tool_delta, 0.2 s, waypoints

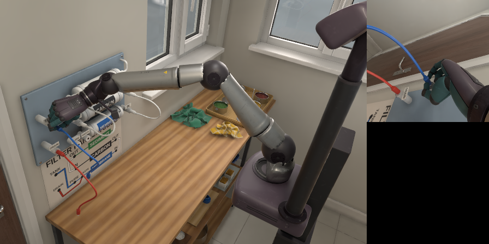R -371 644 841, -62 79 0, -43 -34 -83, 3, tips 18 33 107, 19 57 108, 6 45 63, -10 43 56, -22 42 51. Camera 1108, 5 57 82, 100 -9 0

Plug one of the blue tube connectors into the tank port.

R490495505500500500497t501521488i505479483m500500500r500500500l501499501
